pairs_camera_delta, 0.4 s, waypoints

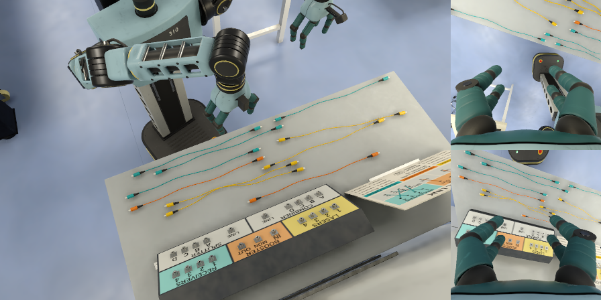R 15 -86 760, 3 39 92, 79 -58 22, 71, tips 19 -42 131, 19 45 131, -19 45 131, -19 -45 131. L 247 -343 908, 3 39 92, -79 58 -22, 73, tips 19 44 131, 19 -45 131, -19 -45 131, -19 45 131. Base. Camera 1075, -3 -39 -92

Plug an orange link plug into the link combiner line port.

R: position x=+0 y=+0 z=+0 rotation rx=+0.1 ry=+0.0 rz=+0.0 grip=-36 thumb thumb_x=+0 thumb_y=+20 thumb_z=+0 index index_x=+0 index_y=-19 index_z=+0 middle middle_x=+0 middle_y=-19 middle_z=+0 ring ring_x=+0 ring_y=+19 ring_z=+0 | L: position x=+0 y=+0 z=+0 grip=-34 thumb thumb_x=+0 thumb_y=-19 thumb_z=+0 index index_x=+0 index_y=+18 index_z=+0 middle middle_x=+0 middle_y=+18 middle_z=+0 ring ring_x=+0 ring_y=-18 ring_z=+0
